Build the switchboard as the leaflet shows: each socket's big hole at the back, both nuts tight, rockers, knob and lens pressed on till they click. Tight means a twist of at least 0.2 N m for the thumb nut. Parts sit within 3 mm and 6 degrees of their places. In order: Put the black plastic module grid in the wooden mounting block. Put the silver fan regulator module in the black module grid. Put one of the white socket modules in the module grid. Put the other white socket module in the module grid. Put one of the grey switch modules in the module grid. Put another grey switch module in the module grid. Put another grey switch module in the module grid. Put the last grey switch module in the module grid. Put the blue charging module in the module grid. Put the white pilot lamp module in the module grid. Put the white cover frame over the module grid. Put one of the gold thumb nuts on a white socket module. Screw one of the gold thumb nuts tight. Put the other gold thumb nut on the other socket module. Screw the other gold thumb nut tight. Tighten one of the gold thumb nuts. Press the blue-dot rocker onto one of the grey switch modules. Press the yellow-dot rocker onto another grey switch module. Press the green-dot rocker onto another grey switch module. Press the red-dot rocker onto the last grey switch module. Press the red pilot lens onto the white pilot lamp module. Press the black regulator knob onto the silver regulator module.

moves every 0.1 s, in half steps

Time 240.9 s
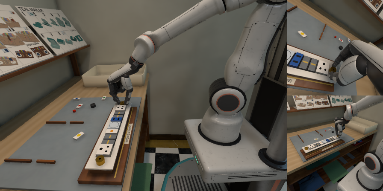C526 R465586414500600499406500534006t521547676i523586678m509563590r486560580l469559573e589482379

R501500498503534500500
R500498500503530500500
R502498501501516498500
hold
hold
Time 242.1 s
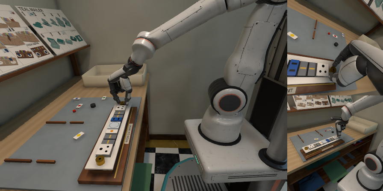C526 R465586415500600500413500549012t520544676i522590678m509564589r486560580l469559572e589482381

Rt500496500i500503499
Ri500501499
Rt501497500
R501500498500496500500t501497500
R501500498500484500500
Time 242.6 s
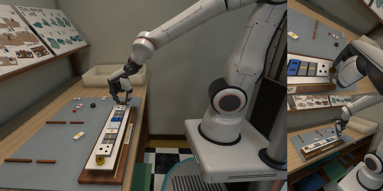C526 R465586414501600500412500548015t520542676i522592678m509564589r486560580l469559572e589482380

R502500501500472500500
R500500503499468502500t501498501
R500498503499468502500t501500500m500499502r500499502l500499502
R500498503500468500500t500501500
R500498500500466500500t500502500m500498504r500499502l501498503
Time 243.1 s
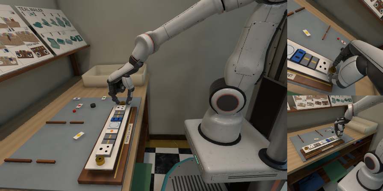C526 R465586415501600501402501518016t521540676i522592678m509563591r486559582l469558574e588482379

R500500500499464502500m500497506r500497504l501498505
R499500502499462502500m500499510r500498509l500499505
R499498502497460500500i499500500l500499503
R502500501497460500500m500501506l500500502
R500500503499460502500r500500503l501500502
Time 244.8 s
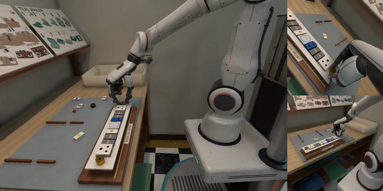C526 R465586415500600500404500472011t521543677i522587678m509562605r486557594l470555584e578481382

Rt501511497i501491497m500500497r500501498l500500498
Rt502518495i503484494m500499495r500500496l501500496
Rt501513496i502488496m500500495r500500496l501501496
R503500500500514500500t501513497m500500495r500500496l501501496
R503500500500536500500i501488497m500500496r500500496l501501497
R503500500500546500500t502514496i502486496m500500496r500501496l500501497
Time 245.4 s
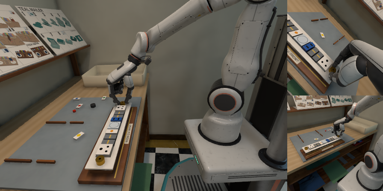C526 R465586415500600500402500480007t521546676i523586677m509562599r486557588l470557579e580481380

R501500498500544500500t502516495i502483494m500500496r499501496l500501497
R501500498503540500500t502520494i503479493m500500496r499501496l500501497
R501500498503538500500t503522493i504477492m500500496r500501496l500501497
R501500498502534501500m500500496r500501497l500501497
R501500498500532500500m500501496r500502498l500501498
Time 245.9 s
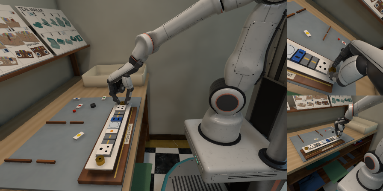C526 R465586415500600500402500522006t521546676i523586678m509563592r486558581l469559573e588482379

R502500497500534500500r499502498
R502500497501534498500
R501500498501532498500
R501500498503522500500
R501500498503510500500
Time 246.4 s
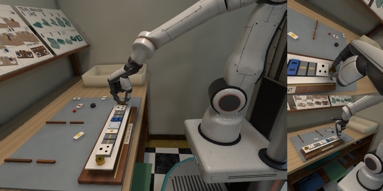C526 R465586415500600499412500548007t520547676i523586678m509564589r486560580l469559572e590482380

hold
hold
Rt504518494i502480493r500501499
Rt502508498i501492498
Rt499500500i501500500r500499500
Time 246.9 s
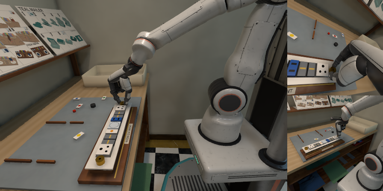C526 R465586415500600500413500550007t521547676i522587678m509564589r486561579l469559572e589482381

Rt499499500i500501500r500499500
Rt500498500i500501500
Rt500498500i500501500
Rt500497500i500502500
Rt500497500i500502499
hold
Rt501497500
hold
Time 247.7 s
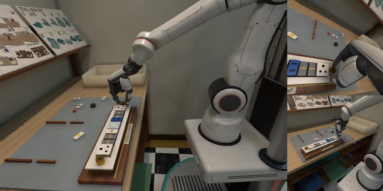C526 R465586415500600500413500550013t520543676i523591677m509564589r486559580l469559572e589482381

R500500500500488500500i500499500
R500500500500474500500
R502500501499468502500
R502498501499468502500t500500501i500500501m500500502r500500501l500499501
R502498501500468500500m500498504r500499502l501498503
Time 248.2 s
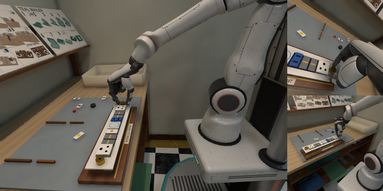C526 R466586414500600500405500532015t521541676i523591678m509564589r486559580l469559572e589482379

R499498502500466500500t500501500i499501500m500500503r500499502l500499502
R499500502497466500500m500500503r500499503l501499502
R500500500497464500500m500501505r500500505l501499505
R500500500497462500500m500501506r500500505l501499505
R500500500497460500500t500499500m500501505r500500505l501499505
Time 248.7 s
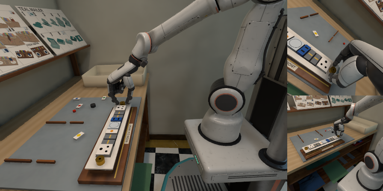C526 R465586414501600501400501496015t521542676i522592678m509563597r486558587l469556579e583481379

R500500503499460502500m500500503l501499504
R500498503499466502500i499500500m500500503r500500503
R500498500497480500500m500500503r500500503l500500503
Rm500500503r500500503
Rm499500503r500499502
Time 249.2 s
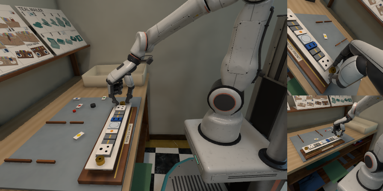C526 R465586414500600500404500471015t521541676i521592678m509563602r486558592l470556584e578481382

Rr500499502
Rm500499502
hold
R502500501
R502502501501500498500
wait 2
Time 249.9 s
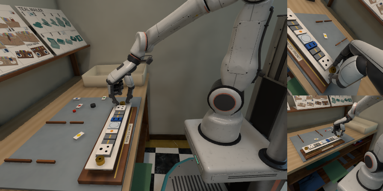C526 R465586415500600500404500472015t521541676i521592678m509562605r486557594l470556584e577481382

Ri500499500m500500501
Rt500503500i500495500
hold
Rt500503501i500495500
Rt500503501i500495500
Rt500504500i500497500
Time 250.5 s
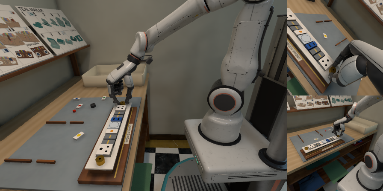C526 R465586415500600500404500472009t521544677i522588679m509562606r486557594l470556584e577481382

Rt500502499i500497499
Rt501511497i502488496m500500497r500500497l501500498
Rt502520494i503479493m500499495r500500496l501501496
Rt503525492i505475491r500500496
Rm500500495r500500496l501501496
R503500500500516500500i504475491m500500495r500500496l501501497
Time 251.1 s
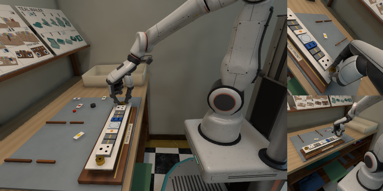C526 R465586415500600500404500472006t521547676i524586678m509561600r486557589l470557580e577481382

R504500498500538500500m500500496r500500496l500501497
R504500498500546500500m500500496r500501496l500500497
R503500500500546500500m500500496r500501496l500501497
R502500501503542500500t507524492m500500496r499501496l500501497
R502500501503538500500t508524492m500501496r499501497l500501497
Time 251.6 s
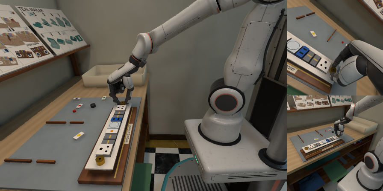C526 R465586414500600499400500505006t517547676i523586678m510562593r486558583l470558575e586482379

R503500500503536500500
R503500500501536498500t509524492i503475491m500502498r500502498l500501499
R503500500501536498500
R503500502500536500500
R503500502500532500500t510524492i504475491m500500499r499502499
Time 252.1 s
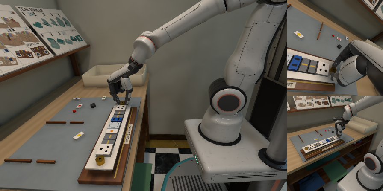C526 R465586414500600499409500541007t517547676i522586678m510564590r486560580l469560573e589482380

R503500502503522500500
hold
hold
Rt511524492
hold
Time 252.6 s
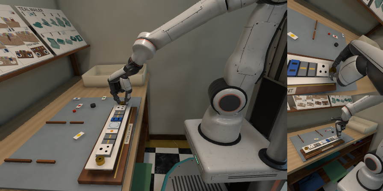C526 R465586414499600500413499549007t518547676i522586678m510564589r485561579l469560572e590482380

hold
Rt506514497i502486496
Rt500501500i500499500
Rt500499500i500501500
R503500500t500499500i499501500
Rt500498499i499501499
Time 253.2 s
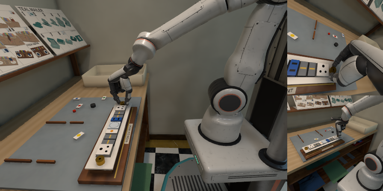C526 R465586414500600500413500549010t518545676i522589679m510564589r485561579l469560572e590482380

Rt500498500i499502500
Rt500496500i500503500
Rt500497500i500503500
hold
hold
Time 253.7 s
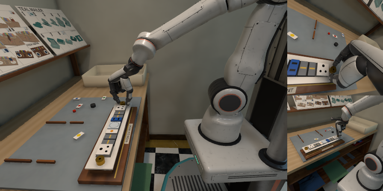C526 R466586414500600500413500549016t517541676i522592678m510564589r485561579l469560572e590482380

R500500500498494499500i500502500
R500500500498480499500
R500500503500470500500i500501500
R500500503500468500500
R500500500500468500500
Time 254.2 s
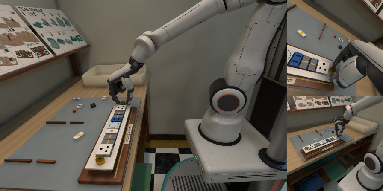C526 R466586415501600500405501532016t517541676i522593678m510564589r485561579l469560572e589482379

R500500500499466502500i500499500
R502500501499466502500
R502500501498464499500m500500501r500500501l500500501
R499500502498462499500t502500500m500499505r500499502l500499502
R499500502499462502500m500500503r500499502
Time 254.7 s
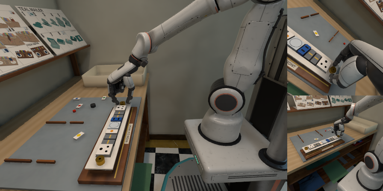C526 R465586415501600501400501495016t519541676i522593678m510563592r485560581l468559574e584482379

R502500501499460502500m500500503r500500504l500500503
R500500500497460500500m500500503r500500504l501500502
R499500502497474500500t501500501m499502506r500500505l502497505
Rt502500501m499499508l501498504
Rm499499507r500500503l500500504
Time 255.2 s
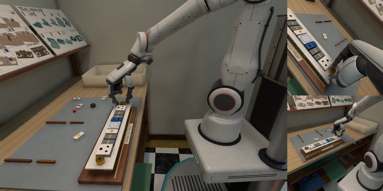C526 R465586415499600500404499472016t521541677i522593678m509563600r486560587l469557580e578481381

Rt501500500i499499500m500498505r500500503l500500502
Rt500503500m500500504r500497506l501498504
Rt500506500i500495500m500500503
Ri500494500
Rt500501500i500494500
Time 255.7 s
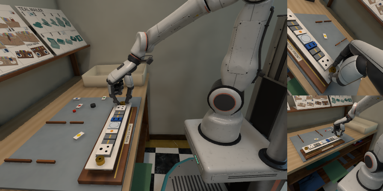C526 R465586415500600500404500472010t521544677i522589679m509562605r486557594l470555584e578481381

Rt500504499i500497499
Rt501513496i502488496m500500498r500501498l501501498
Rt502523493i503480493m500499495r500500496l501501496
Rt503526491i504476491m500500495r500500496
Rm500500495r500500496l501501496
R501500498501518498500m500500496r500500496l501501497
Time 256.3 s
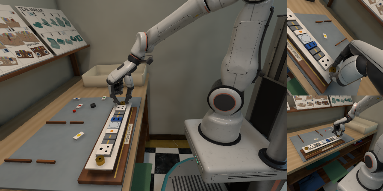C526 R465586415500600500404500472007t521546676i522587678m509562600r486557589l470556580e578481382

R501500498501540498500m500500496r500501496l501501497
R503500500500546500500m500500496r500501496l500501497
R502500501500544500500i504477492m500500496r500501496l500501497
R502500501503540500500t508525492m500500496r500501496l500501497
R502500501503536500500m500500496r500501497l500501497
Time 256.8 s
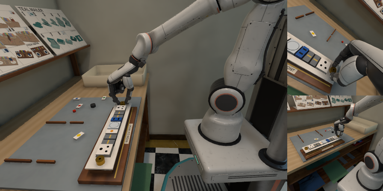C526 R465586414500600499401501510006t517547676i523587678m509562593r486558582l470558574e586482379

R503500500503534500500m500501497r499501497
R503500500503534500500
R501500498500534500500m500502498r499502499
R503500500500534500500
R502500501501532498500t512523493r500502499
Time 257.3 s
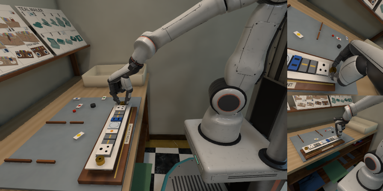C526 R465586414499600499409500541006t515548675i524586678m509564589r485560580l469559572e590482380

R502498501501520498500
R502498501501508498500
hold
hold
hold
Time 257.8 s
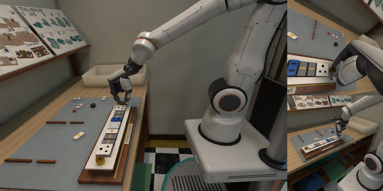C526 R465586415500600500413500550007t520548676i523586678m509565589r486561579l469559572e590482380

Rt504512497i501488497
Rt499500500i500499500
Rt500499500i500501500
Rt501499500i500501500
Rt501498500i500501500
Rt501498500i500502500
Rt500497499i500503499
Rt500497499i500502499
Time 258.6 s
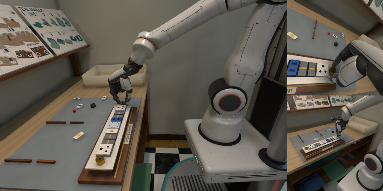C526 R465586415500600500413500550013t520544676i523591678m509564589r486561579l469559572e590482380

Rt501497500i500500499
Ri500499500
R500500500500492500500t501498501
R501500498500480500500
R502500501500470500500
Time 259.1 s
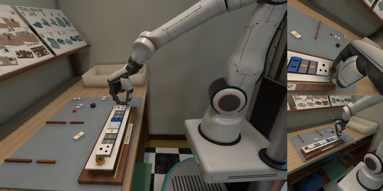C526 R466586414501600500409501540016t520541676i523591678m509564589r486561579l469559572e590482380

R502500501500466500500
R500500503500466500500t500501500
R500500503499468502500t500502500
R500500500499466502500
R500500500497464500500
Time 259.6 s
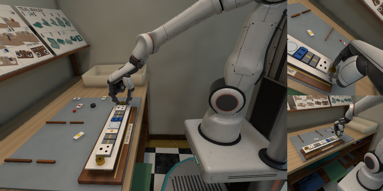C526 R466586414500600501400500509014t521542676i523591678m509564589r486561579l469559572e587482379

R500500500498462499500
R500498503500460500500
R502500501499460502500t500499500i499500500m500498507r500500504l500499502
R499500502497462500500m500499508r500500505
R500500500497476500500i499501500m500499509r500499506l501498507
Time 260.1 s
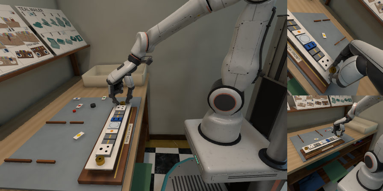C526 R465586415500600500404500473014t521542676i522591678m509563596r486561584l469558575e579481381

Rm499501505r500497508l501499505
Rt501499500m499500503r500496505
Rm500500503r500498505l501498504
Rt501502500m500499506r500499504l501499506
Rt500504500i500497500
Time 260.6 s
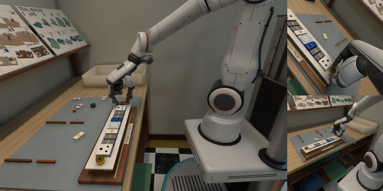C526 R465586414500600500404500472014t522542676i522592678m509562604r486557593l470555584e578481381

Rt500504500l500500502
Rt500504500i500496500
Rt500504500i500496500
Rt500498500i500496500
R500500500500502500500t500501500i499500500
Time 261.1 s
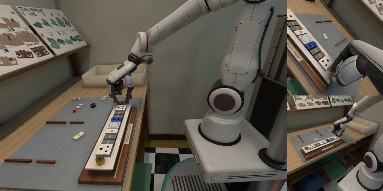C526 R466586414500600500404500472009t521545677i522588678m509562605r486557594l469555585e578481381

R500500500501520498500t501509498i501493498m500500499r500501498l501500499
R502500501501540498500t502519495i503484495m500499495r500500496l501501496
R503500500500546500500t502525492i504477492r500500496
R503500500502544501500m500500495r500500496l501501496
R500500500503540500500t506524492i503476492m500500495r500500496l501501497
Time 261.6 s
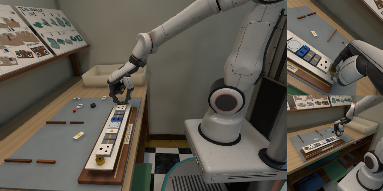C526 R466586414500600499400500504005t517548676i523587678m509561600r486557589l470556580e585482379

R502500501503536500500t508524492i503477492r500501496l501501497
R500500503502534501500t510524492m500500496r500501496l500501497
R502500504502536501500t511524492m500500496r500501496l500501497
R502500504501536498500t513525492m500500496r500501496l500501497
R502500504501534498500m500501496r499501497l500501497
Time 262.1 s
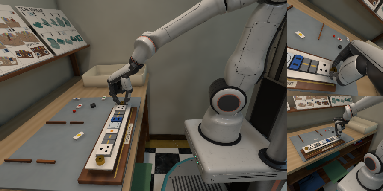C526 R465586414500600499407500536004t521548676i524586678m509562593r486558582l470558575e589482379

R503500505503530500500t506523493r499501497l500501497
R503498505503520500500
Rm500502498r500502499
hold
R503500505501502498500t509523492r500502499
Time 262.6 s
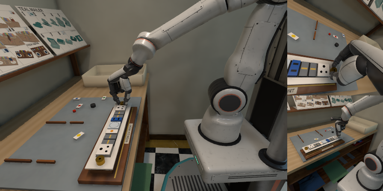C526 R465586414500600500413500549005t520549676i524586678m509564589r486560580l469559572e590482380

hold
hold
Rt506516495i501484495
Rt502505499i500495499
Rt500499500i500501500
Rt500499500i500501500
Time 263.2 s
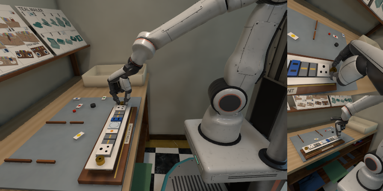C526 R465586414500600500413500549007t520547676i524588678m509564589r486561579l469559572e590482381

Rt500498500i500501500
Rt500498500i500501500
Rt500496500i500503499
hold
Rt500496500
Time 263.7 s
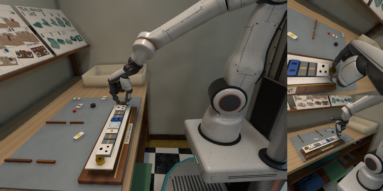C526 R466586415500600500413500550013t520544676i524592678m509564589r486561579l469559572e590482381

Ri500499500
R500500500500496500500
R500500500500484500500
R502500501500474500500
R502500501500468500500
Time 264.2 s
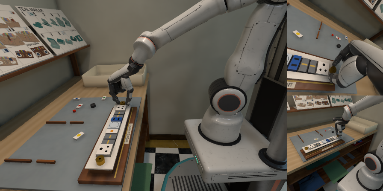C526 R466586414500600500408500540015t520541676i524591678m509564589r486561579l469559572e590482380

R502500501500466500500t500501500
R499500502499468502500i500499500
R499500502497468500500
R502500501498464499500t500501500
R502500501500462500500
